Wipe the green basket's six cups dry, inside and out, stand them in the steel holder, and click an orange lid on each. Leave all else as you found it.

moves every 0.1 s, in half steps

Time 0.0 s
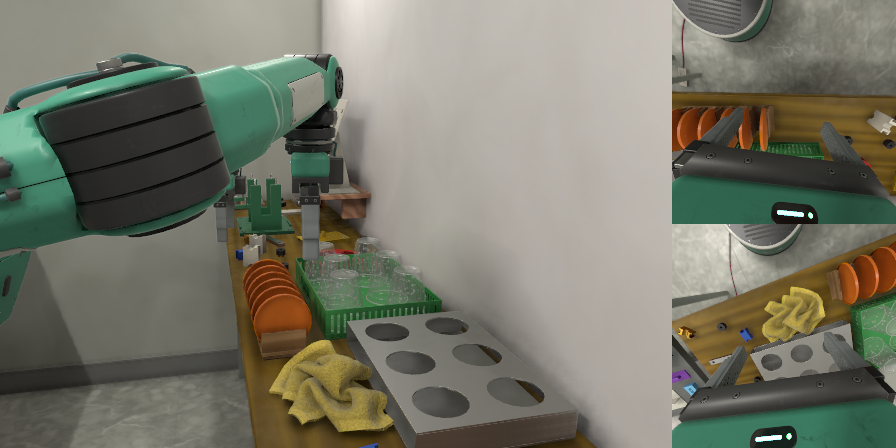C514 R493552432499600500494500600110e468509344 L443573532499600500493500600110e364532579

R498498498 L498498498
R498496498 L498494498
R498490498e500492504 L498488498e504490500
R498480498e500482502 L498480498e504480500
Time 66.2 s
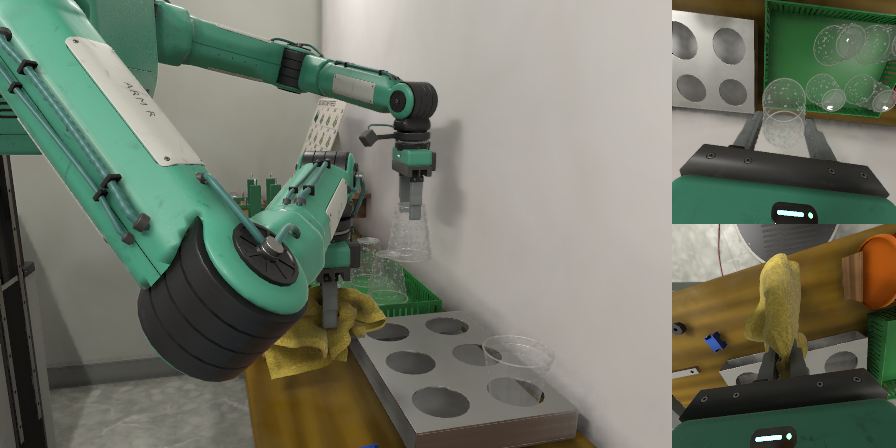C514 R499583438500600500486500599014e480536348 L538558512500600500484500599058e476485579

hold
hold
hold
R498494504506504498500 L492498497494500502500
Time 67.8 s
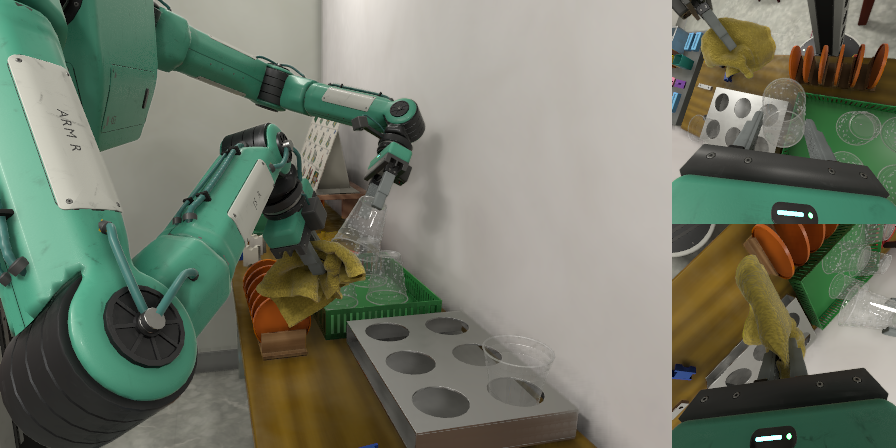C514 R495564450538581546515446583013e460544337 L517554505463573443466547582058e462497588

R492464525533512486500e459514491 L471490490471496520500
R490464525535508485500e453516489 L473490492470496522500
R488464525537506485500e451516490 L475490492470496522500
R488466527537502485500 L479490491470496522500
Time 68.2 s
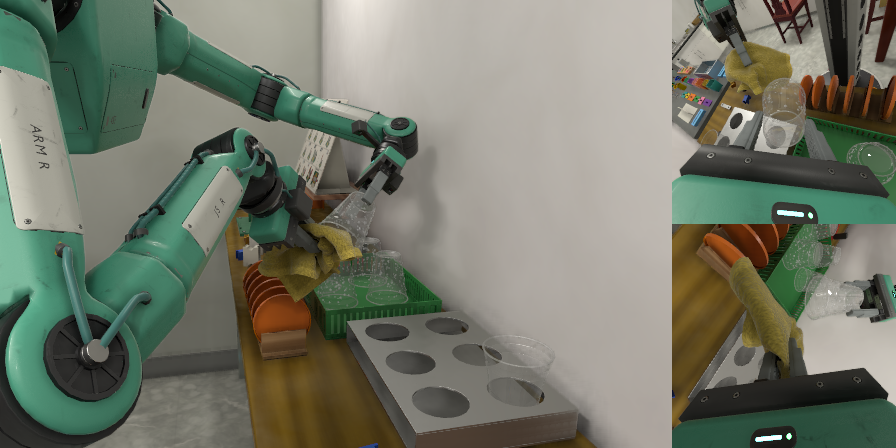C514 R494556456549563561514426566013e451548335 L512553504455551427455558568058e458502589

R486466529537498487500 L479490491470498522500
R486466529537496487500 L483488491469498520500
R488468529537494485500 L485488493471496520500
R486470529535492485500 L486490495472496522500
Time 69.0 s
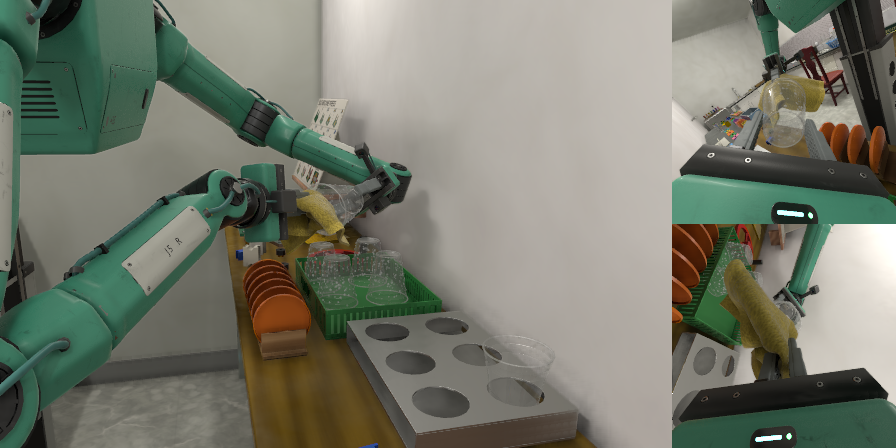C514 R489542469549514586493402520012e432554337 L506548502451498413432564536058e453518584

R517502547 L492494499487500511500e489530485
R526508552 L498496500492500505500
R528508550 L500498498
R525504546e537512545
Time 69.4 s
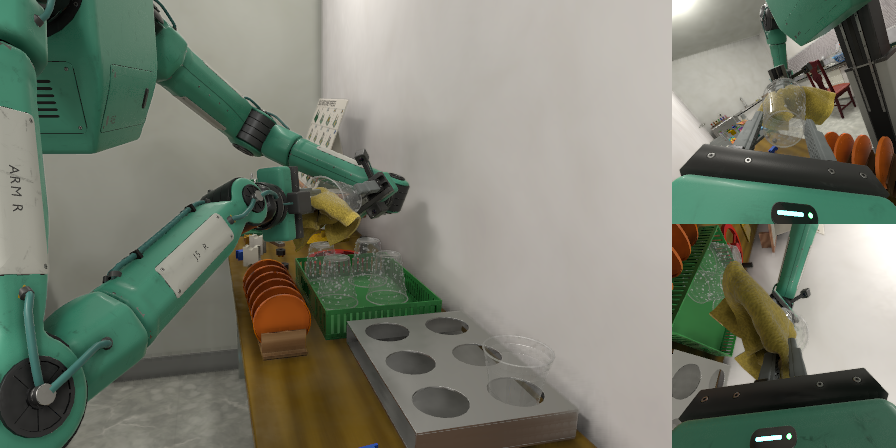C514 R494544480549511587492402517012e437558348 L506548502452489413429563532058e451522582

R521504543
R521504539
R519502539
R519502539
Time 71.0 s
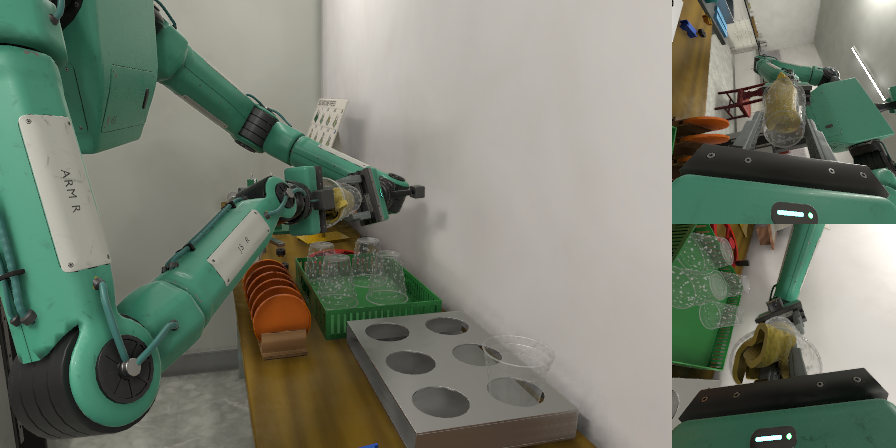C514 R502546494549511587492402517012e445561362 L506548502452489413482404522058e453519583

R468492442e476488442 L496496498511502519500
R461490435
R461490433 L498498498500500498500
R458490425 L500500498504502494500
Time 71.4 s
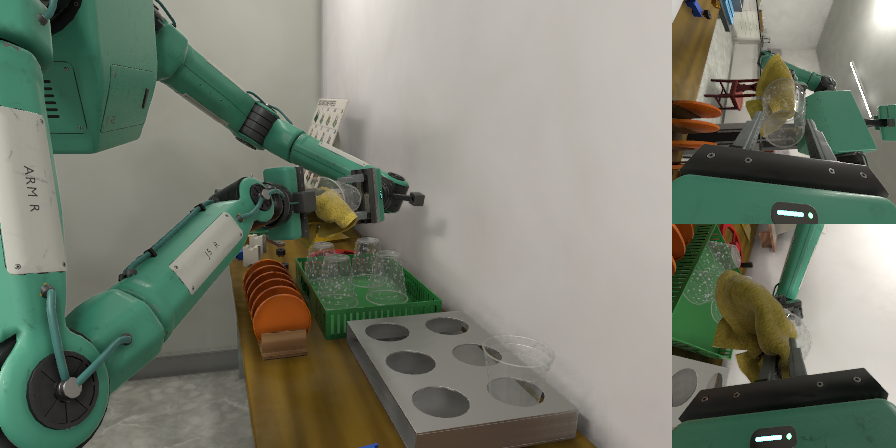C514 R494544481549511587492402517012e438558348 L506547502452490413491402517058e453518584

R458492417 L500500500507506489500
R464506412504506500500 L498502504513508481500
R478526411504514504500 L498502506518510475500
R503554426505524508500e385494484 L499502508522512472500
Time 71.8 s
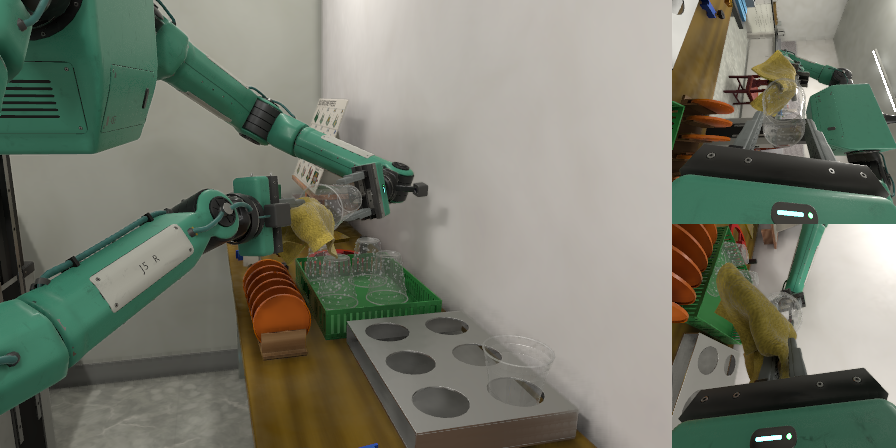C514 R487546462552511585495401516012e420552332 L506548503446504416478403509058e455515585

R526578444505530508500e382512529 L501504510522514472500
R533586459505528508500 L503504512522514472500
R530586472503524508500 L503504510522512472500
R525580484503518508500 L504506504522512472500
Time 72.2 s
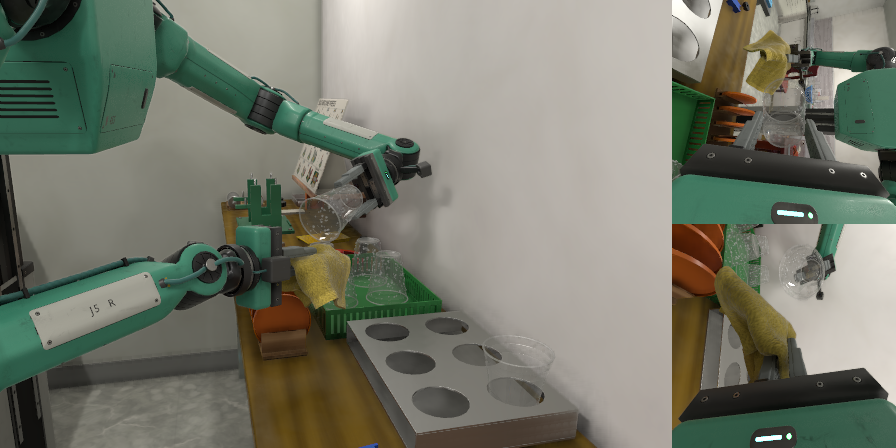C514 R492561453566512575502401514012e398555340 L506549505442527423461408497058e458508586

R518574493502512506500 L506506498522512472500
R512568499 L507508489522512472500
R510562503 L509510483520512472500
R510560505502502502500 L510512477520514470500
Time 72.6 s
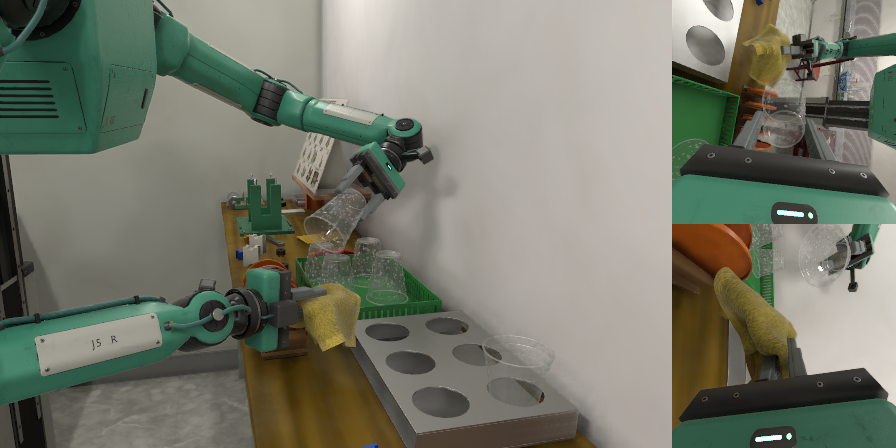C514 R497579452570513570505401513012e393558350 L508552504444554436440421487058e461504586

R512558505502508504500 L512516471522514470500
R517546507502518506500 L515518463522512472500
R519532507503526508500 L515518457522512472500
R514520505503524510500 L515518453522512472500
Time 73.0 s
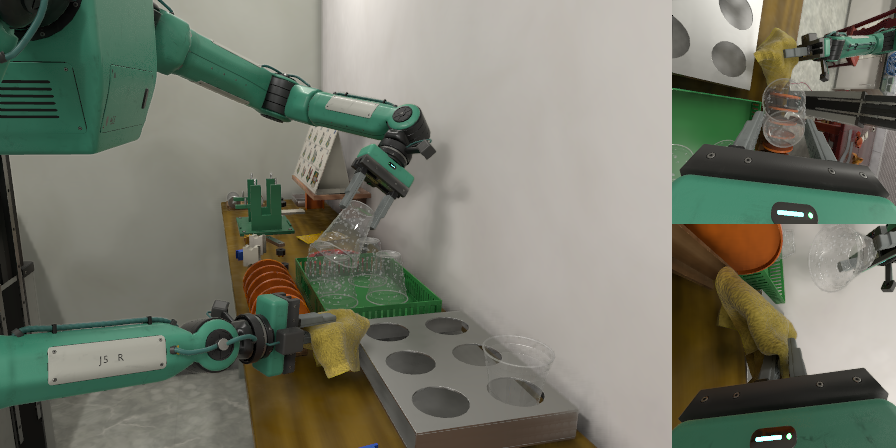C514 R501590454578515561510401511012e386561366 L512556496453574453423439482058e468502582

R508512501503516508500 L517520453522512472500
R504504498500508504500 L518520451522512470500
R500500498500504502500 L520518448520512470500
R498498498 L520518448520512472500
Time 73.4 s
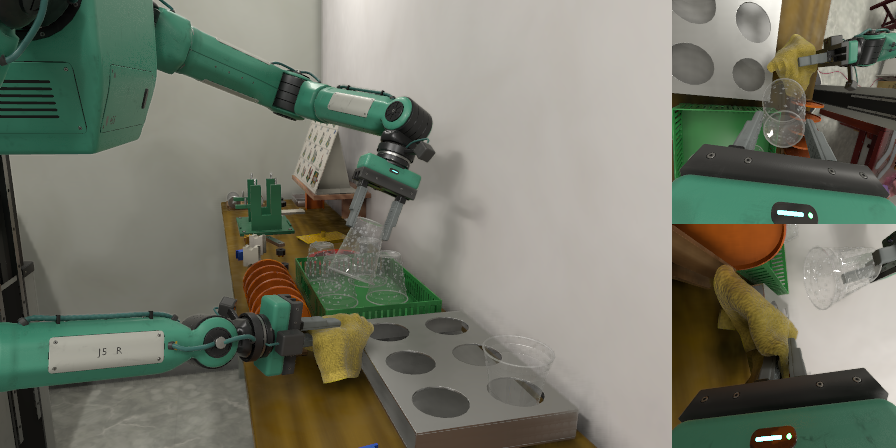C514 R502592454582517555514401510011e382561374 L516561485467590470410461482058e477500573

L518518451522512472500
L519518453522512472500
L517522453520512472500e540488447
L517538459520512472500
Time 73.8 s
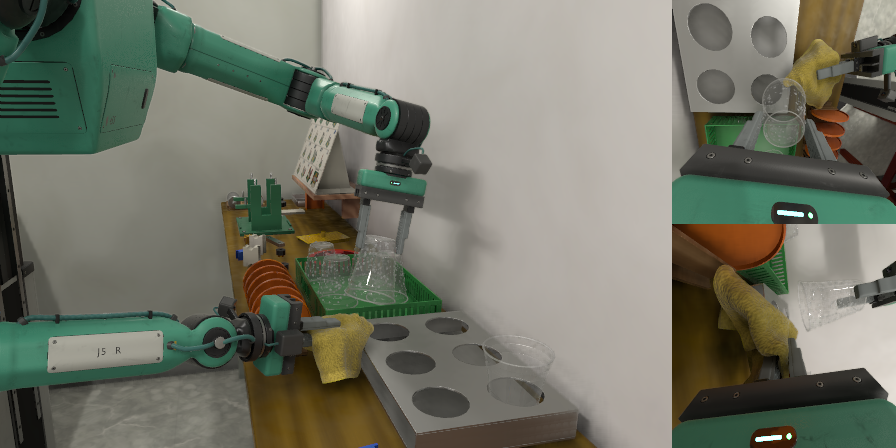C514 R502592454582517555514401510011e382561374 L521566475485598488402483486058e486498562

L514552469520512472500
L507552483515508481500
L502540496509504489500
L498522502504502494500
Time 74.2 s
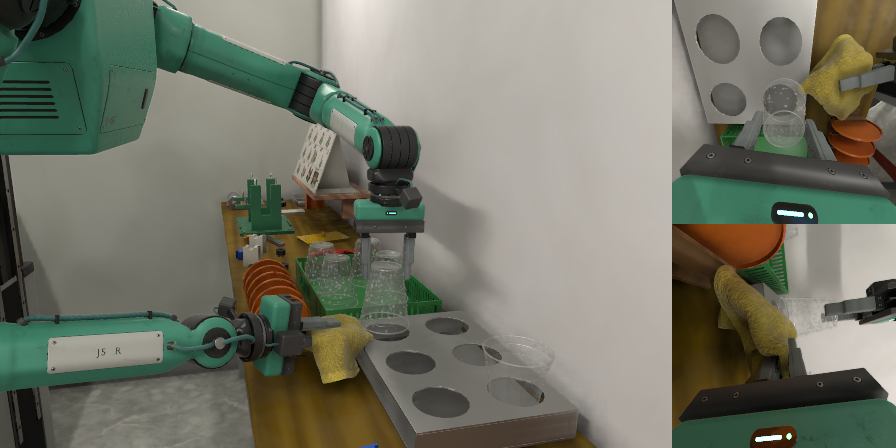C514 R502592454582517555514401510011e382561374 L523577471499600500400499492058e489501554

hold
L498498500
hold
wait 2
L500498500
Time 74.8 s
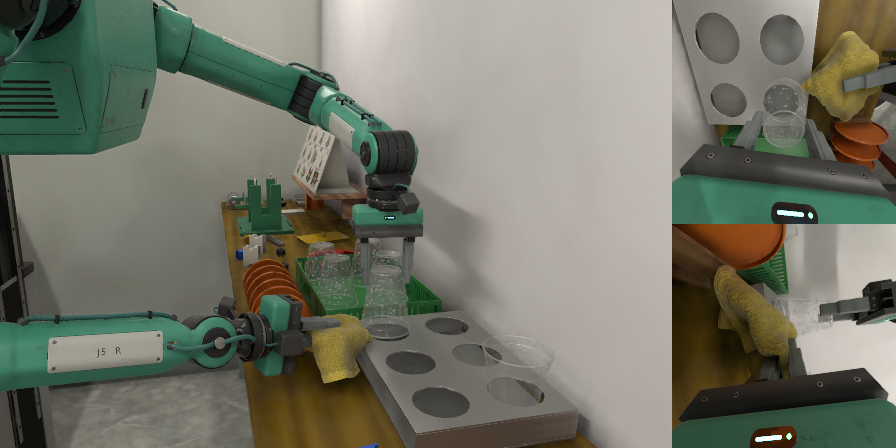C514 R502592454582517555514401510011e382561374 L523578471500600500400500492058e489502554

hold
hold
L498498500
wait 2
R502498502 L498504500
R506498506 L498510500
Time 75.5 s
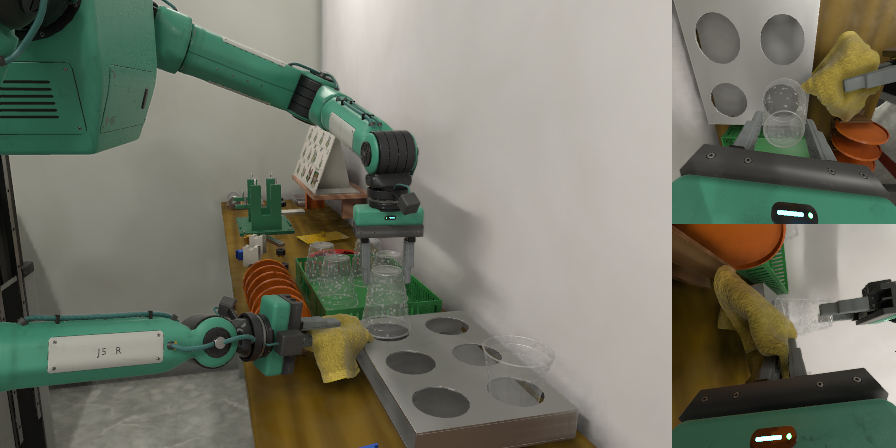C514 R502592454582517555514401510011e382561375 L524578471500600500400500492058e489502554

R515498509 L498512500
R521498513 L498512500
R525498518
R528498520
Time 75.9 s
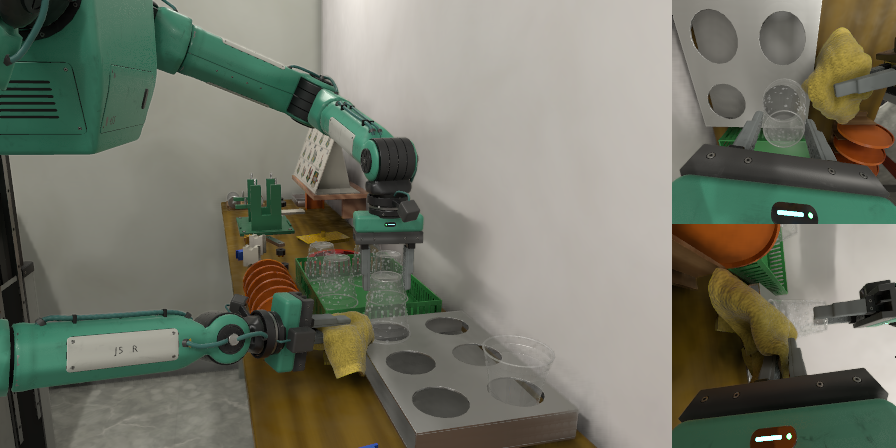C514 R507592457582517555514401510011e387563377 L524581471500600500400500492058e488503554

R521498517
R513498511
hold
hold
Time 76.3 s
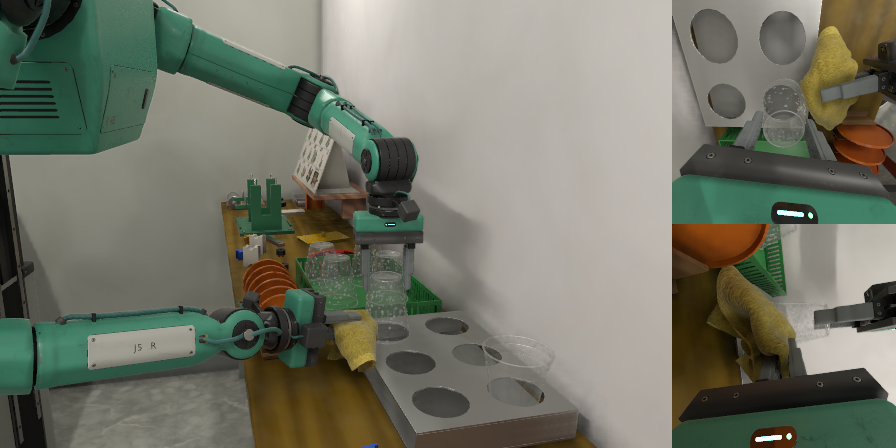C514 R511591460582517555514401510011e390564379 L524581471500600500400500492058e488503554

hold
hold
R506500504
R511500509
R509498507
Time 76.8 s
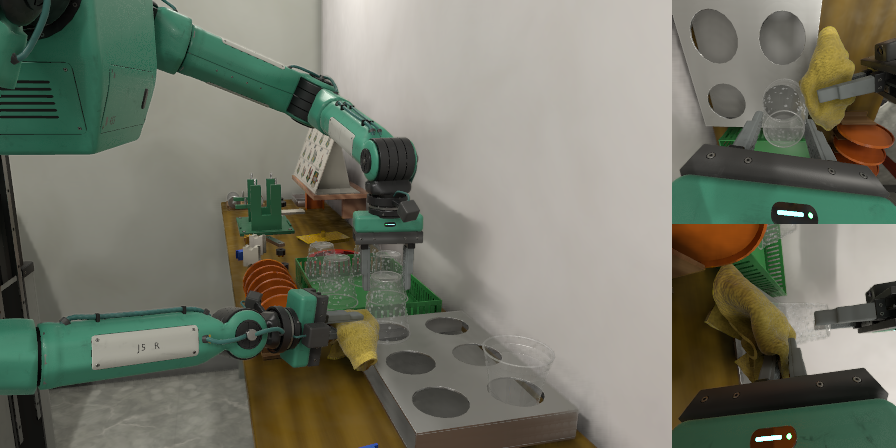C514 R512592461582517555514401510011e392565380 L524581471500600500400500492058e488503554

R502498502
hold
hold
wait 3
R509498491 L496504498
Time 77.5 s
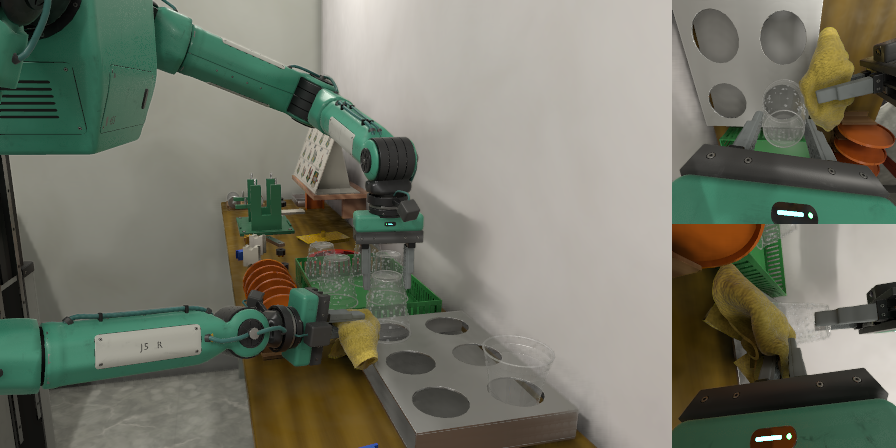C514 R512592461582517555514402510011e392565380 L524580471501600500400501492058e488503554

R515500485 L496508498
R502512494
R487518511 L496506496
R482502523
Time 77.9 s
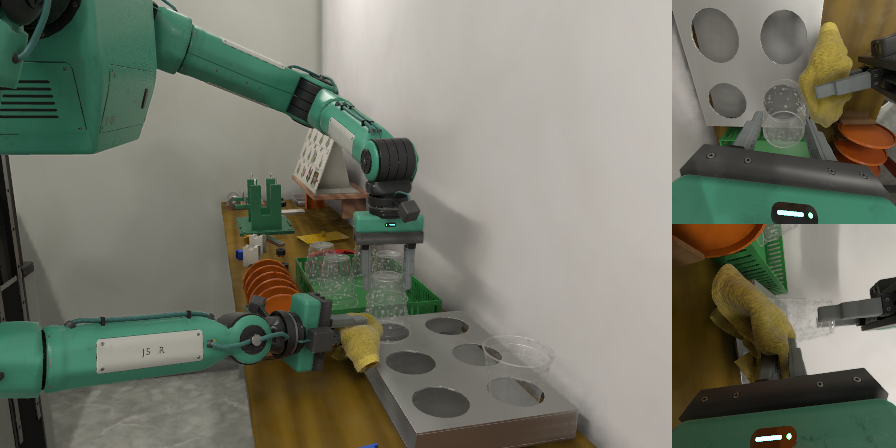C514 R513593460582517555514401509011e392565380 L524581472501600500400501492058e488503554

R488484525
R503474508
R513474487
R516494475
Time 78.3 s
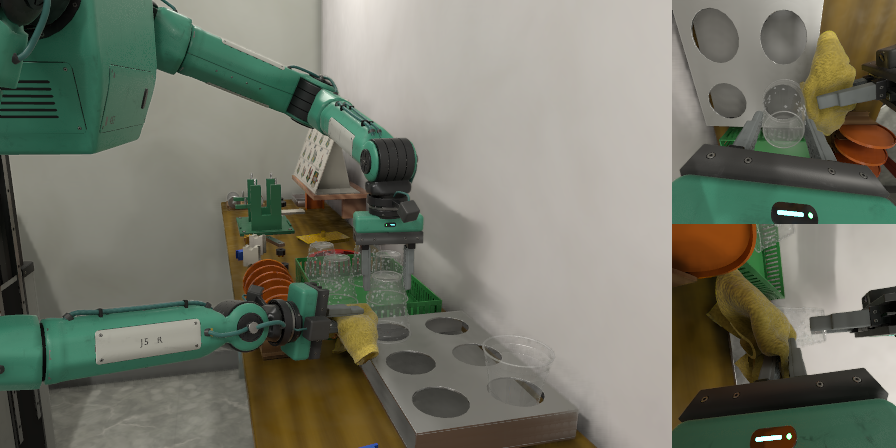C514 R512590462582518555515402510011e392565380 L524581472501600500400501492058e488503554

R514514477
R501524492
R485522511
R482504523
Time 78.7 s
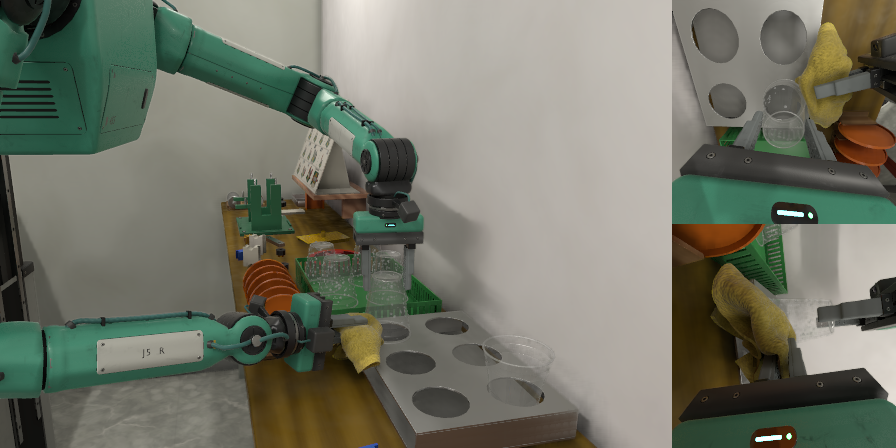C514 R513593460582517555514401509011e392565380 L524581471501600501400501492058e488503554

R488484525
R503474508
R511474487 L496504496500508502500
R499492480 L496504496500546502500e506488498
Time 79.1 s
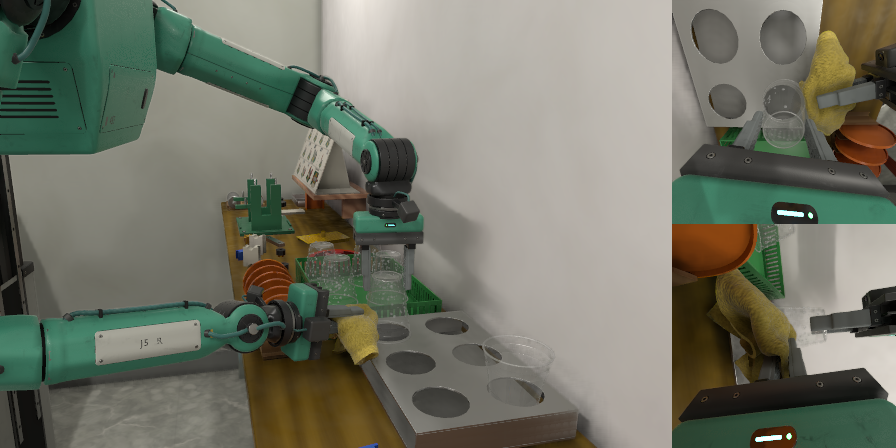C514 R512590462582518555515402510011e392565380 L524581471500600500400500494058e489503553

R485510481 L494504496500588500500
R485512487 L494504500500606500500e512476495
R492504497 L496502502500610500500
L500500500500610500500
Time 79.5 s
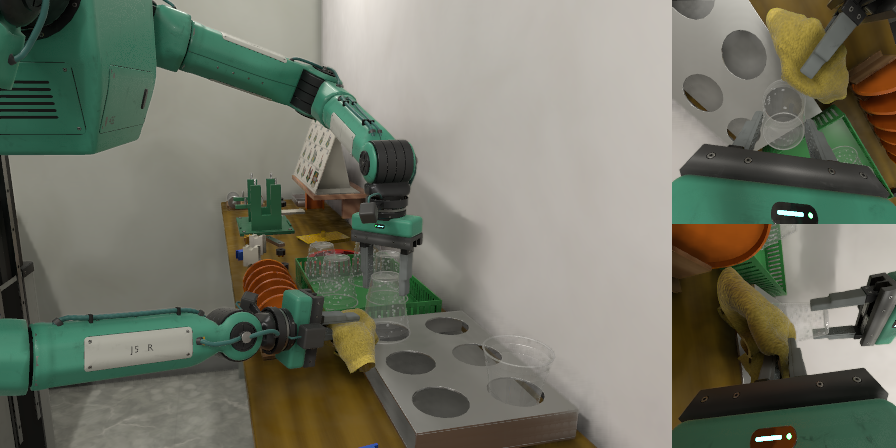C514 R510592459582517555514401510011e390564379 L523582471500600500423500563059e491498553

L500500500502608500500e511476491
L498498500502608500500
L498498498500608500500
L498498498500610500500e510478493
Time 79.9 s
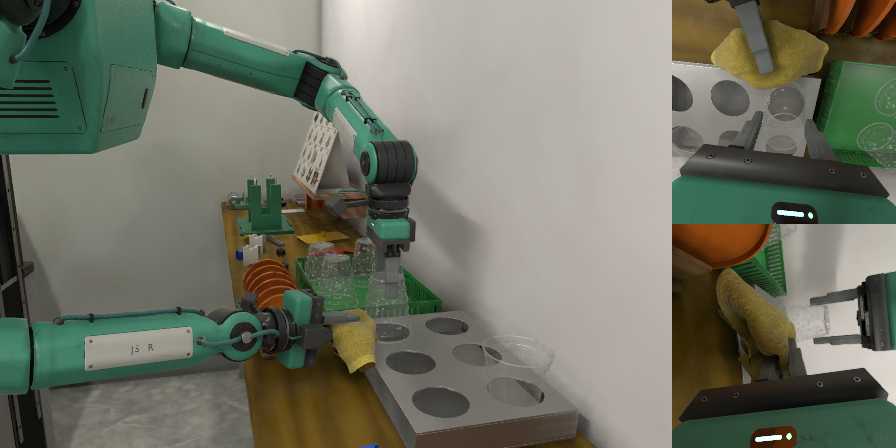C514 R510592460582517555514401510011e390564379 L523582471500600500495500600059e493494552

R502498498 L498498500502608500500
R518498497 L498498500502608500500
R530500496 L500498500500600500500e508480493
R512510505 L500498498500562500500
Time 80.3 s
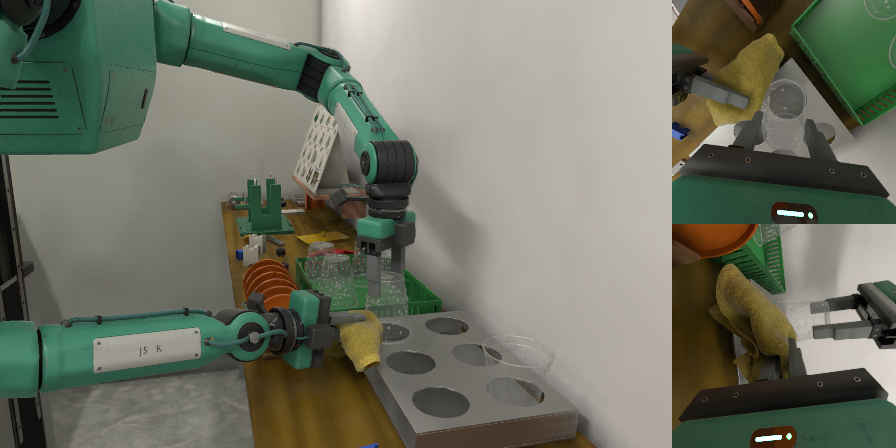C514 R513592459582517555514401510011e393565378 L523582471500600500562500579059e494489551

R487518515 L498498498500522500500
R482500523
R488482525
R503474510
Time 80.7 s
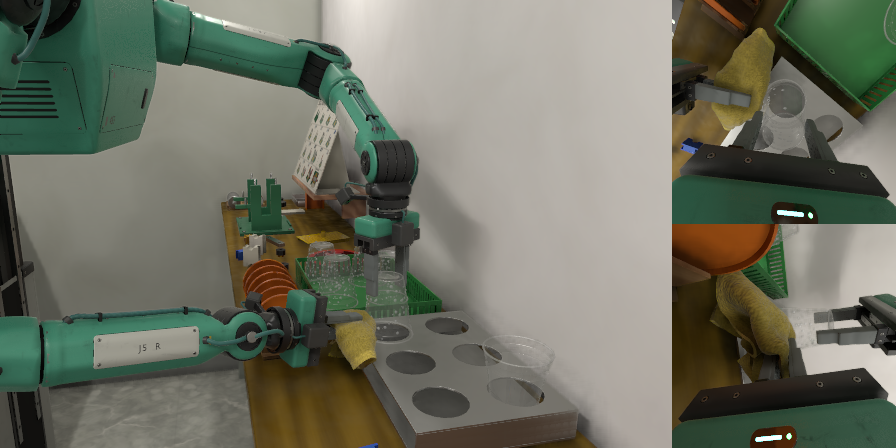C514 R511592463582517555514402510011e391565382 L524581471500600500575499566059e495488550

R513474489
R518494477
R514512477
R497522492
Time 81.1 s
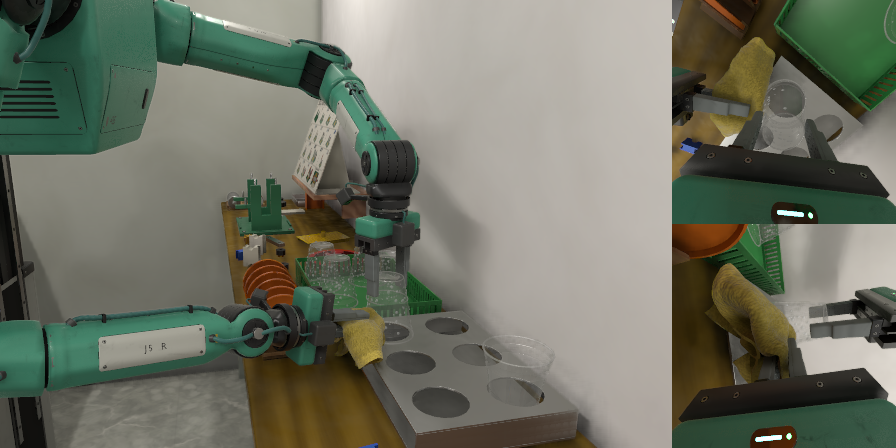C514 R514591459582517555514402510011e394565378 L524582471500600500575499566059e495488550

R485522513
R482502525
R488482525
R503472508
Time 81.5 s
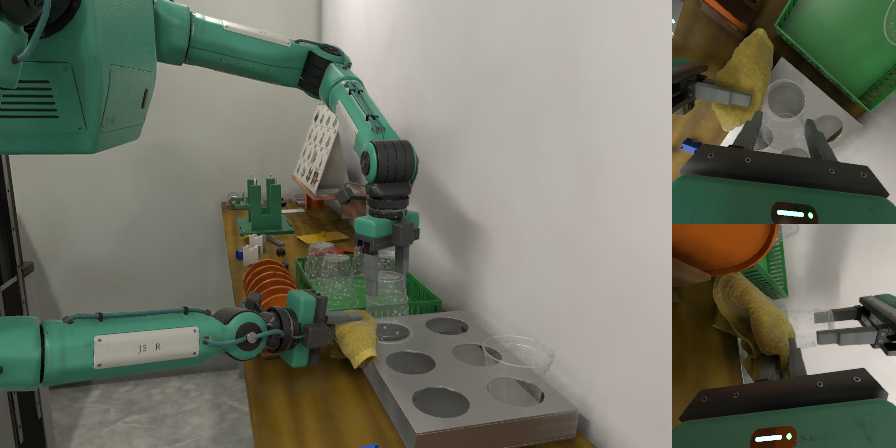C514 R511592463582518555515402510011e391565382 L524582471500600500575499566059e495488550

R511474489 L496500496500506502500
R499494480 L496500496500546502500
R482510479 L496498496500588500500
R483512487 L496498500500604500500e506486494
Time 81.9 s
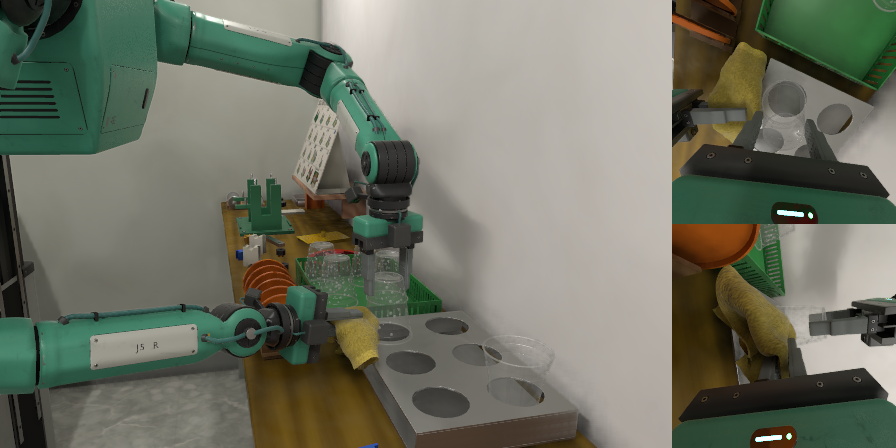C514 R511591460582517555514402510011e390564379 L524582471500600500593500536059e495487550

L496498502500608500500
L500498500500610500500e506482494
R502498498 L500500498500608500500
R511498489 L500498498500608500500
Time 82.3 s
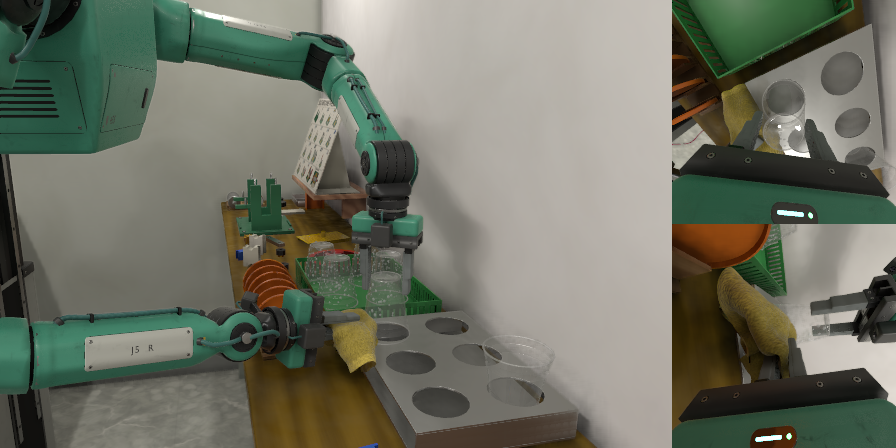C514 R510591459582517555514401510011e390564379 L524582471500600500590500456059e496484548

R519500485 L496498500500602500500e505488492
R504510500 L498498500500562500500
R483516517 L498498498500520500500
R478502528 L496498500500504500500
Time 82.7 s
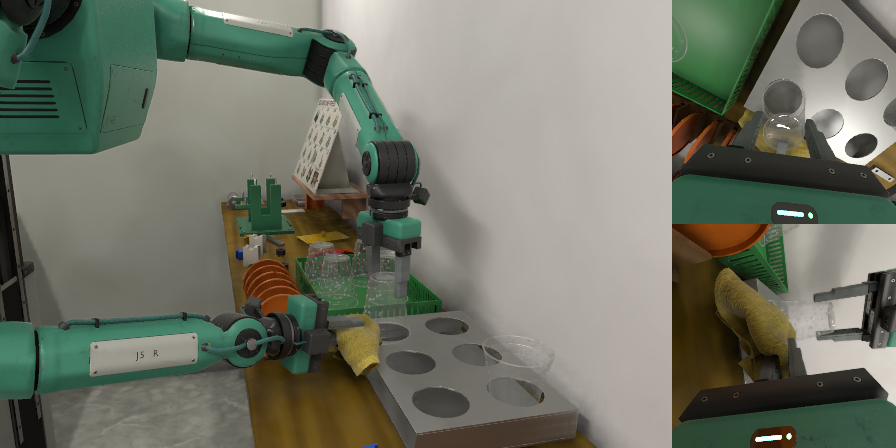C514 R511594459582517555514401510011e390564379 L524582471499600500559500419059e497482548

R488482529 L496498500
R503472508
R515476485
R520494472
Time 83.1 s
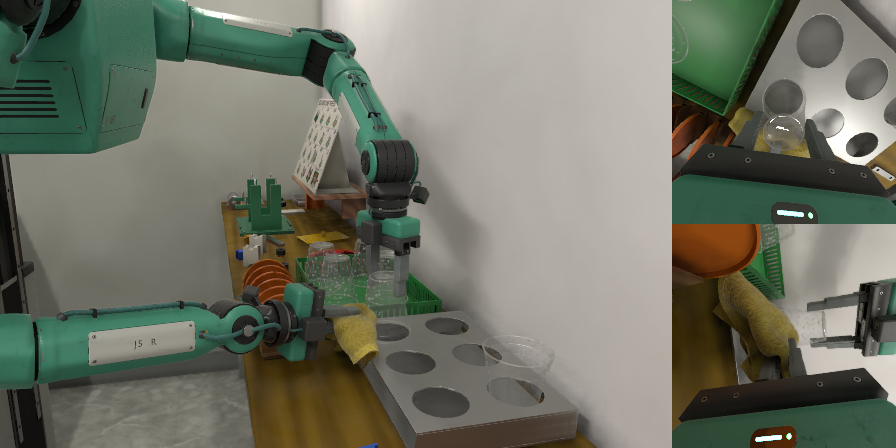C514 R511589461582517555514402510011e391564379 L524581471500600500558500419059e497481547

R516516475
R500526494
R483522515
R480502528
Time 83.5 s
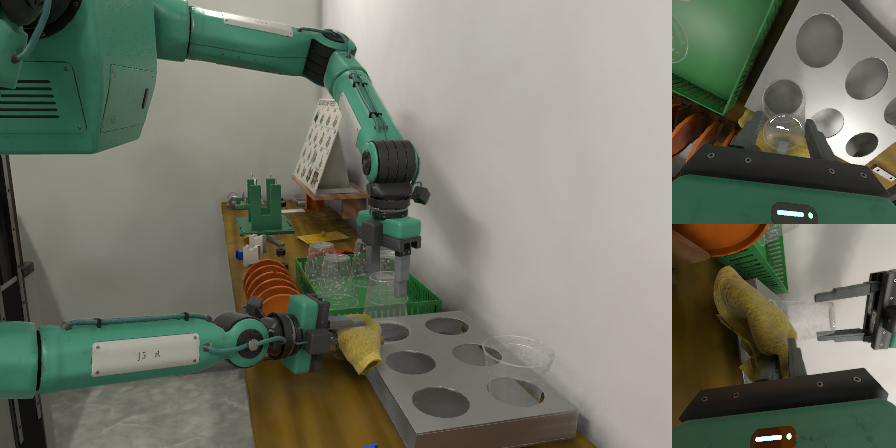C514 R512593459582517555514401510011e391565379 L524581471499600500558501419059e497481547

R488480527
R503472508
R513474487
R511482485e520504474
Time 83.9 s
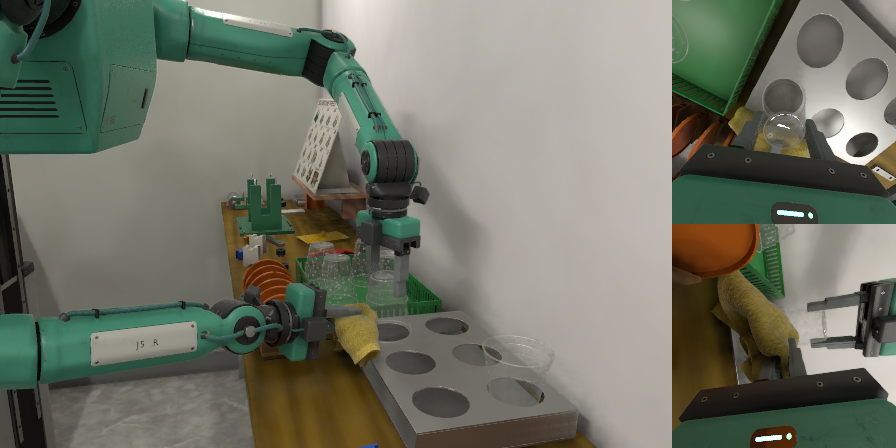C514 R511589462582517555514402510011e391565380 L524581471500600500558500419059e497481548

hold
hold
hold
hold
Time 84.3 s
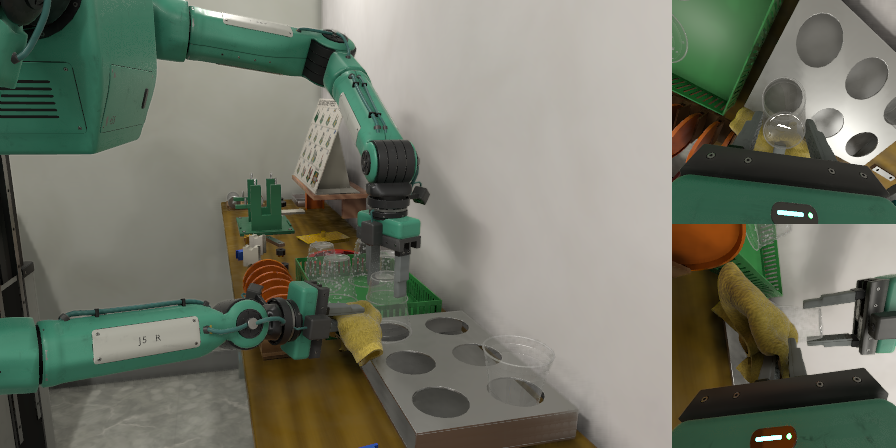C514 R512588461582517555514402510011e392565378 L524581471500600500558500419059e497481548

R493486492498496502500
R485472481494490504500
R474456472489484509500
R467448466483478513500 L498498498
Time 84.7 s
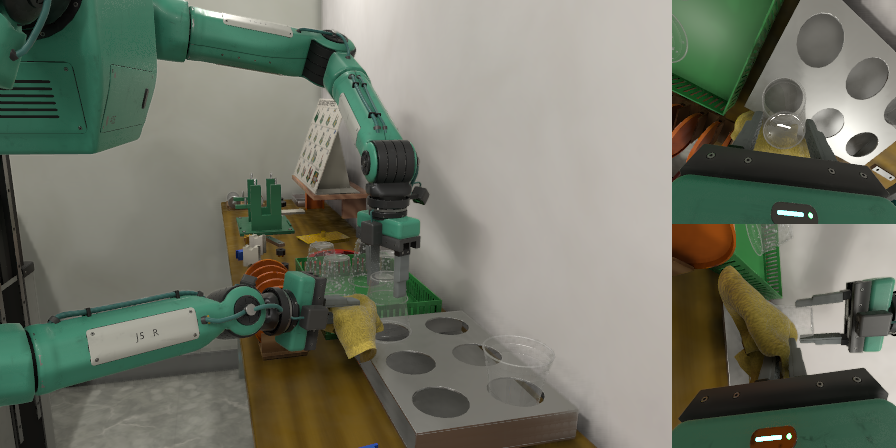C514 R510585458578521558516402514011e398564363 L523582471499600500558500419059e497482548

R470456470477476514500 L498488498
R480472477475476512500 L500476500
R487482483473476512500 L500468502
R491488487471476512500 L498470502500492500500
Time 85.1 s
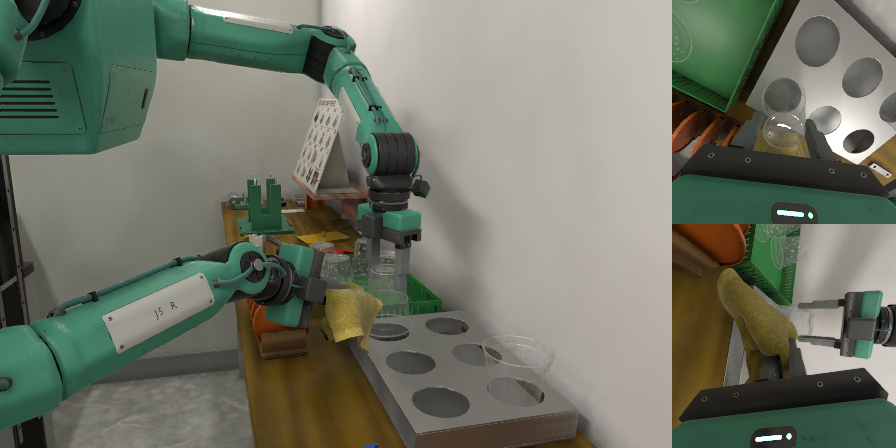C514 R504576452563541566522409536011e420555338 L524577471500600500558500419059e497479549

R493490488471478512500 L496482500500456500500e500492502
R493490486471478510500 L498494500500416500500e498502504
R493490484471476510500 L498498500500400500500
R493488486473476512500e595452477 L498498502500396500500
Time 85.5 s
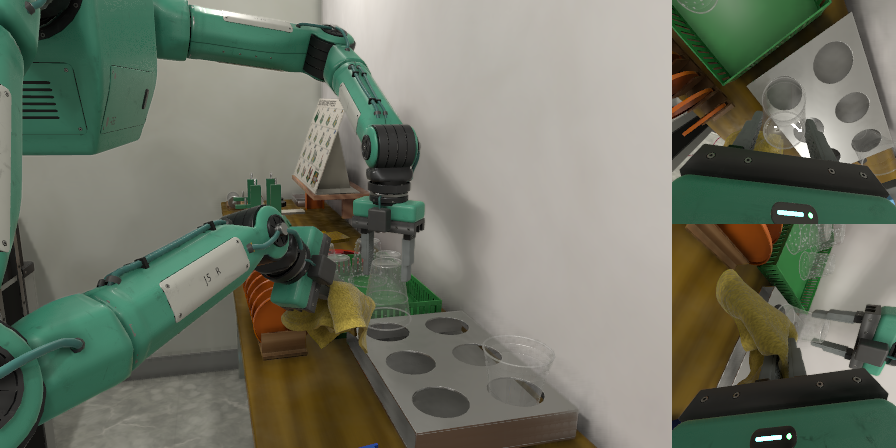C514 R503574448548560564521422558011e441546328 L524575471500600500591500460059e497479550

R493490486473478512500e585454486 L496498502500396500500
R491490487471478512500 L498498500498404500500
R491494485471478510500 L498490500498440502500
R493498486471478510490 L496480502496478504500
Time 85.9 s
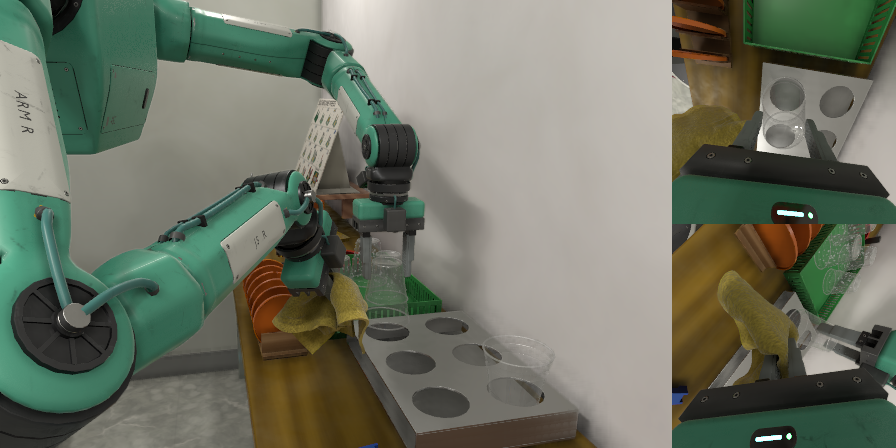C514 R501573444532576556516437576011e457537326 L524575471499600499597501524059e496482551

R493504488469480510500 L492468505493492509500
R493510488469480510500 L491460511489494513500e490488525
R493520490469480510500 L489462519487494517500e485486535
R493526490469482510500 L486468525485492519500
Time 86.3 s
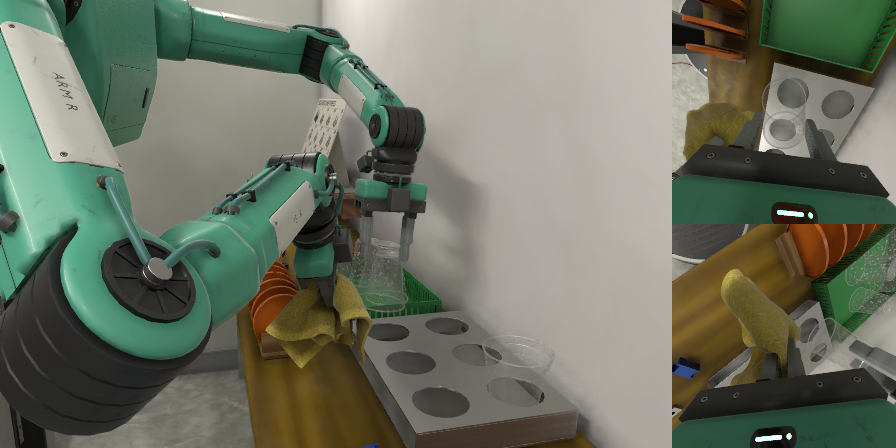C514 R500576441517589541507457590010e467534330 L522567473490599492595512529059e493479557

R493534492469482510500 L484476529485492519500
R493540492467482508500 L482482533485492519500
R493544492467482508500 L482486533485492519500
R495548492469482508500 L482486533485492519500
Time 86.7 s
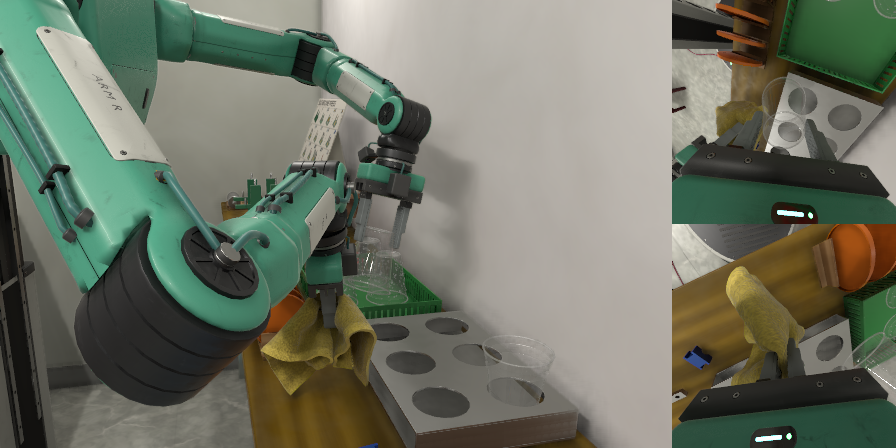C514 R499585439506598520497480598009e475534339 L519563480476595480590529533059e487481567

R495554492469482508500 L482486533485492521500
R495560492470484506500 L482486533485490521500
R498564496480490503500 L484486533485490519500
R498562498 L484484533485492519500
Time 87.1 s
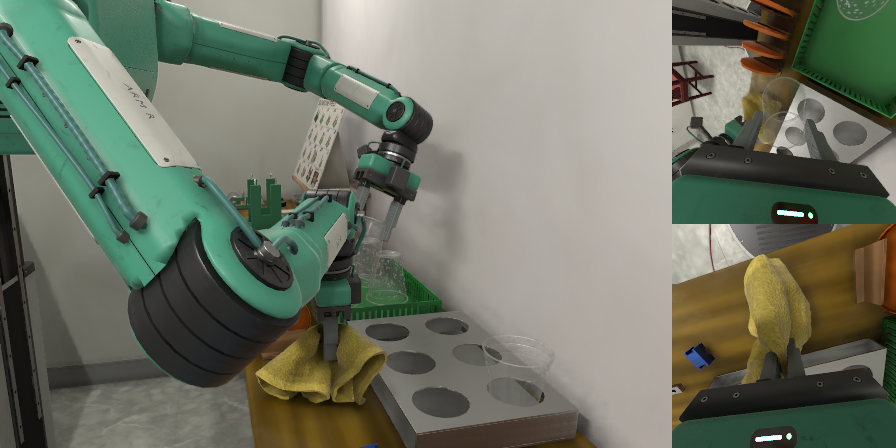C514 R499596438500600503487497599009e479537348 L516560486465588468583545534059e480484575

R496548498 L482482531485492519500
R496532498498500498536e501504508 L484484531485492519500e476508526
R498514498 L484484533485492519500e478506522
L484484531485492519500
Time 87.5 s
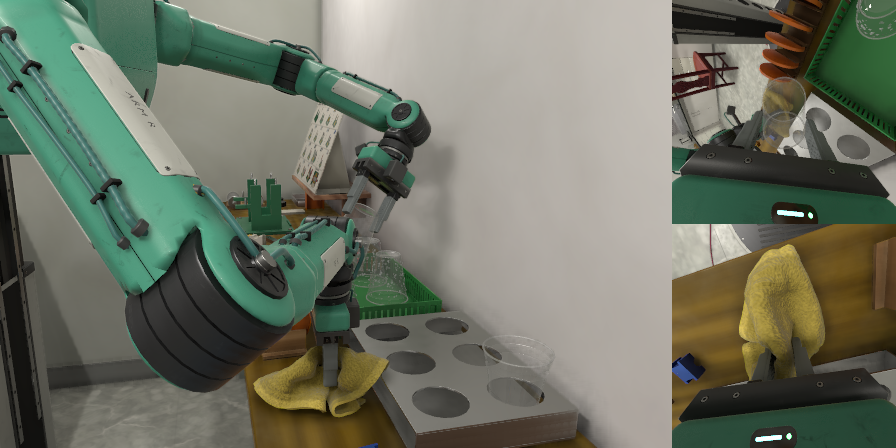C514 R499606438500600501487499599024e478539349 L513557494456578456573560533059e474486582

L486484531485492519500
R498496500 L486484527485492519500
R498480498 L486486523485490519500
R498460500502500500500 L487488521485490519500
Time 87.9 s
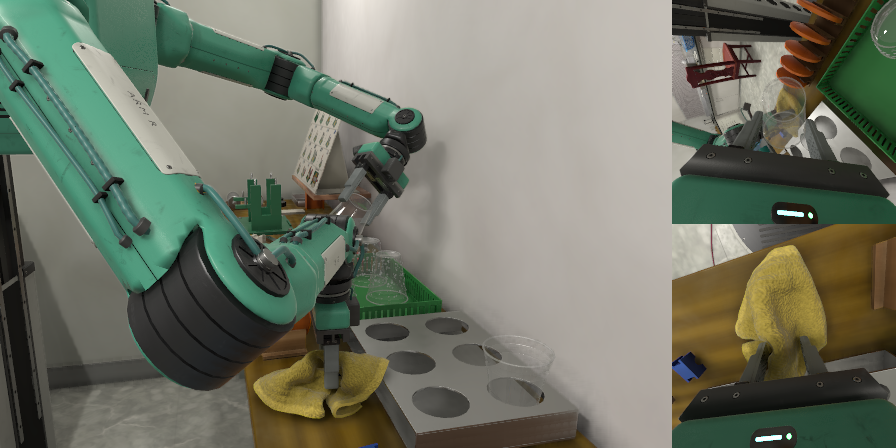C514 R499605438500600500487500599045e478538349 L510554501448565444561574530059e468489586

R499438508508504495500 L489488517485492519500
R495422516515508489500 L489488515485492521500
R494430523523512484500 L489488511485492521500
R492446527527514482500 L490490507485492519500
